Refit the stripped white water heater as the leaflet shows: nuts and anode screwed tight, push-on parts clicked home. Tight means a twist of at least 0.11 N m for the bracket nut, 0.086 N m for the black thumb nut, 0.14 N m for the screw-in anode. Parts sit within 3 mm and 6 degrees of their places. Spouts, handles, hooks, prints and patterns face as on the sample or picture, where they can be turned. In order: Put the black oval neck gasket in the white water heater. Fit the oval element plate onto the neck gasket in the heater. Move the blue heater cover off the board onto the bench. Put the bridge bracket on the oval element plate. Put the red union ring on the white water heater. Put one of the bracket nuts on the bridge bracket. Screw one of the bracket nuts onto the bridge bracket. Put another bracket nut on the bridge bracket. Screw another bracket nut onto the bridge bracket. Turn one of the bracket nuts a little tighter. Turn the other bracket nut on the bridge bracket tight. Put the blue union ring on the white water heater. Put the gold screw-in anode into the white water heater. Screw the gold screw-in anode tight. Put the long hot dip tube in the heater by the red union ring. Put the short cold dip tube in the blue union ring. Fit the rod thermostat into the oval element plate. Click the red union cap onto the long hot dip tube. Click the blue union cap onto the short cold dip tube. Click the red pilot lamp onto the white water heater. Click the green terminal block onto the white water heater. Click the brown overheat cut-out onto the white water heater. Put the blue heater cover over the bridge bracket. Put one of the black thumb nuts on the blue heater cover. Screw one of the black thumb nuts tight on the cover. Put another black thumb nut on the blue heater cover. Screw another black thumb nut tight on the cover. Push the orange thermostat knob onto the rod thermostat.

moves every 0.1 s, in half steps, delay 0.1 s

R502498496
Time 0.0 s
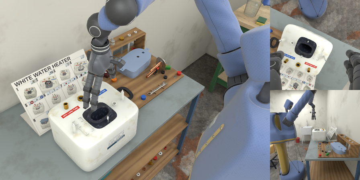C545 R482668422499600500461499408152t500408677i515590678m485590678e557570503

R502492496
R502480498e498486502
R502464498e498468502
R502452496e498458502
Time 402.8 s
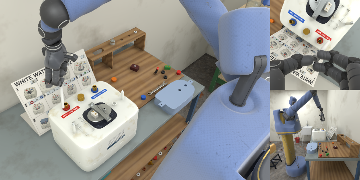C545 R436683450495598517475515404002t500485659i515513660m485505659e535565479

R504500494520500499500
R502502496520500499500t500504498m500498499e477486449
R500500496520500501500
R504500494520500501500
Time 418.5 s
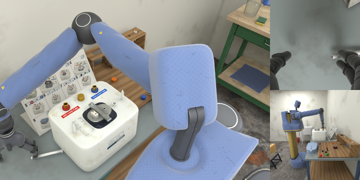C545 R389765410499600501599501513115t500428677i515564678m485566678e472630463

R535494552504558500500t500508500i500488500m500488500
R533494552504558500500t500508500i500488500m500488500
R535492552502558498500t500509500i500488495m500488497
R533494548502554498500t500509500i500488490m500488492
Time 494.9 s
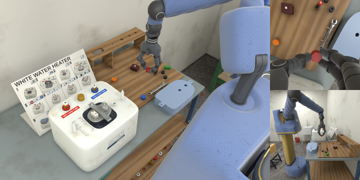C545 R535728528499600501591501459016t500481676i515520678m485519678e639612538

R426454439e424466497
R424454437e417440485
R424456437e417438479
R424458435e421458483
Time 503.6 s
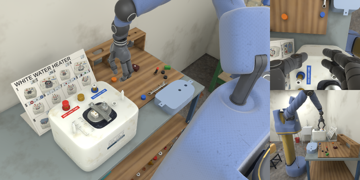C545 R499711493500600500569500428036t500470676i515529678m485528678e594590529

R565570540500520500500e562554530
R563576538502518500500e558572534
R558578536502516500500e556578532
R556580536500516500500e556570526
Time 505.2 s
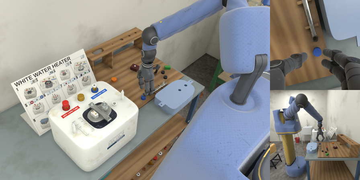C545 R533759516500600500543500409036t500470676i515529678m485528678e625625543

R499534490500500502500e508552507
R499530492e508546505
R502528494
R500522494
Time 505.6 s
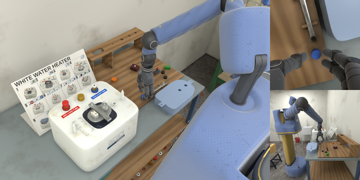C545 R533766515499600500542501409036t500470676i515529678m485528678e625632544

R500512496
R500502498
hold
Rt500503500i500496500m500497500
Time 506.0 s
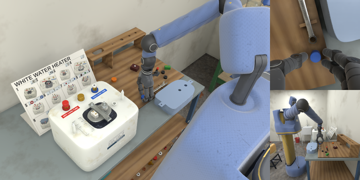C545 R533769515499600500542501409036t500470676i515529678m485528678e625635544

Rt500504500i500495500m500496500
Ri500495500m500496500
Rt500504500i500495500m500496500
Rt500504500i500495500m500496500
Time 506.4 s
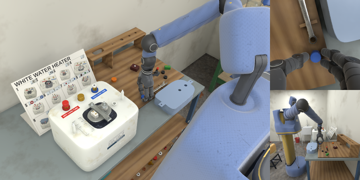C545 R533769515499600500542501409028t500474676i515524678m485524678e625635544

Rt500504501i500495500m500496501
Rt500504501i500495500m500496501
Rt500499500i500498500m500495500
Rt500504498i500496498m500496498
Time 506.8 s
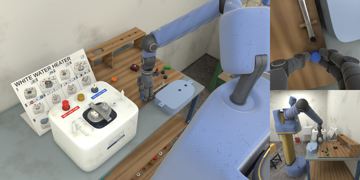C545 R533769515499600500543501409021t500477677i515519679m485520679e625635544

Rt500514495i500490496m500490496
Rt500523491i500485494m500486494
Rt500518493i500488496m500489496
Ri500487496m500488496
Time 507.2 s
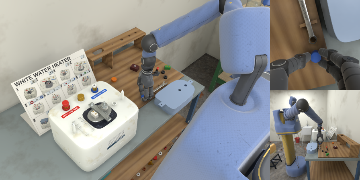C545 R533769515499600500542501409017t500479676i515518678m485519678e625635544

hold
Ri500487495
hold
hold
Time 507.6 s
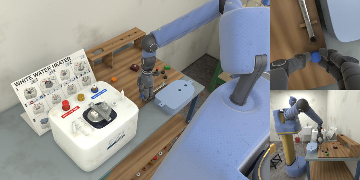C545 R533769515499600500543501409017t500479676i515518678m485519678e625635544

R500480498
R496460496
R485442487i500486495m500487495
R472432474e480462495
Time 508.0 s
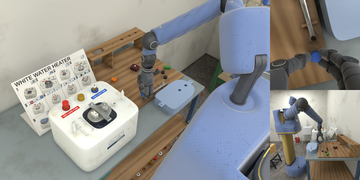C545 R532762514498600500542501409017t500479676i515518678m485519678e625631544

R460424465t500518492i500485494m500485494e464454494
R451418461t500520492i500484494m500484494e457450493
R449416457t500522490i500482493m500482493
R449416457
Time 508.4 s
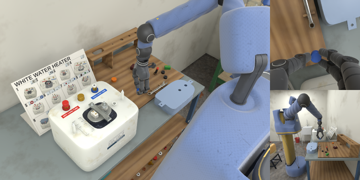C545 R524748507498600501542501409017t500480676i515518678m485519678e619623543

R447416457500498500500
R443418458e447450483
R439422458e438426472
R433428458e436418466
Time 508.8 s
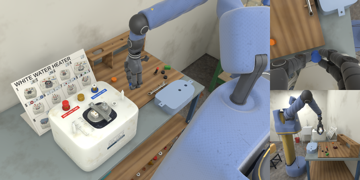C545 R510728497498600501543501410016t500480676i515518678m485519678e604607538

R429432458e436436468
R423440459e432458472
R415448463
R410456466
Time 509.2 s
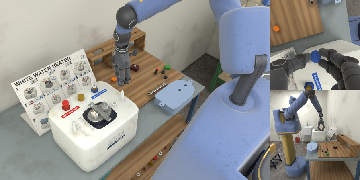C545 R493715489499600501543501410016t500480676i515518678m485519678e588595531

R408464466
R406470466e418486467
R410476468
R422482471
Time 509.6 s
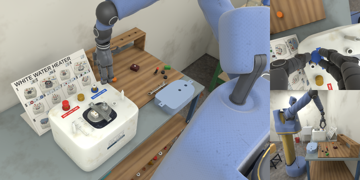C545 R476710483499600500543501410016t500480676i515518678m485519678e574592525

R451502481
R480520493
R496518498
hold
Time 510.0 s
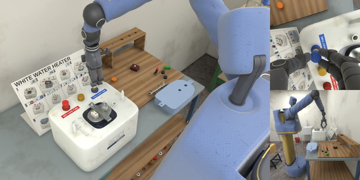C545 R467711481499600500543501410016t500480676i515518678m485519678e563593521

hold
hold
R500498496
hold
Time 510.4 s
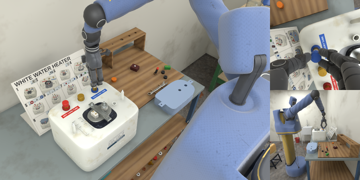C545 R467712480498600500543501410016t500480676i515518678m485519678e563593521

R502500496
hold
hold
hold
R500500496502498498500e489492491
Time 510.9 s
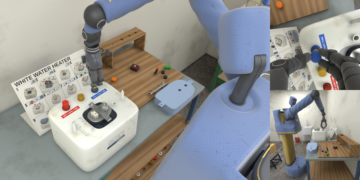C545 R467712480498600500543501410016t500480676i515518678m485519678e563594521

R498502496506500494500e475480478
R498504496506500494500e472478476
R498508496e485482483
R500508498e493490490
